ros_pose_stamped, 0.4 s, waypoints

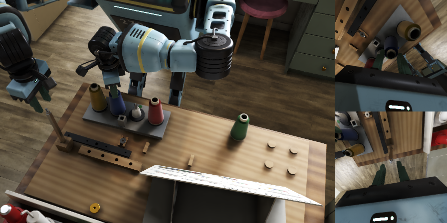R 583 -132 266, 0 1 -100, 100 -1 0, 32. L 398 -12 153, 0 -1 -100, -85 -52 1, 35. Base. Camera 985 360 966, -56 -17 -81, -30 95 0
right_pose: {position: {x: 0.5833, y: -0.1325, z: 0.2656}, orientation: {x: -0.711, y: -0.703, z: -0.001, w: 0.005}}
right_gripper: {position: 0.0317}
left_pose: {position: {x: 0.3978, y: -0.0117, z: 0.1530}, orientation: {x: 0.871, y: -0.490, z: 0.002, w: 0.005}}
left_gripper: {position: 0.0349}
base: {forward: 0.0000, left: 0.0000, turn_left: 0.000}

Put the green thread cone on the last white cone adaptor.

left_pose: {position: {x: 0.3925, y: 0.0407, z: 0.1805}, orientation: {x: 0.871, y: -0.490, z: 0.002, w: 0.006}}
base: {forward: -0.0001, left: 0.0000, turn_left: 0.000}
